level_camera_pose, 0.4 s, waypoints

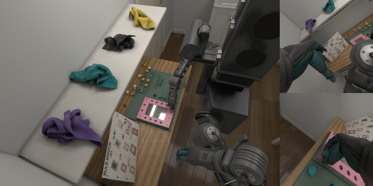R 142 1193 625, -1 100 0, -28 0 -96, 27, tips 15 26 124, 24 68 125, 6 68 125, -10 40 66. L 140 675 120, 0 100 0, 93 0 -36, 96, tips 15 12 123, 21 -106 124, 4 -106 125, -13 -107 122. Base. Camera 1250, -9 84 54, 99 11 0
R536798406499600500472500404027t500500500i500500500m500500500r500500500 L535669280500600500593500464096t500500500i500500500m500500500r500500500 B500500500

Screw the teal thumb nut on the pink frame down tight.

R535798406500600500550500413027m500499500
